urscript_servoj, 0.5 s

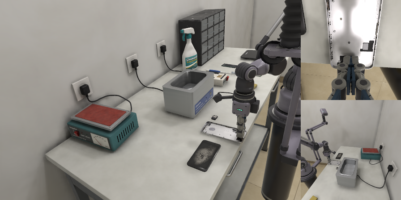R joints -57 -10 136 0 90 55, 131 205 22, 0 0 -100, 5 -100 0, 0. Camera -37 858 536, 58 -66 -48, -79 -60 -13
servoj([-1.0016, -0.1758, 2.3786, 0.0026, 1.5750, 0.9555])
rq_move(255)

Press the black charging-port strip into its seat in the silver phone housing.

servoj([-0.8997, -0.2204, 2.2920, 0.0026, 1.5748, 0.8626])
rq_move(253)
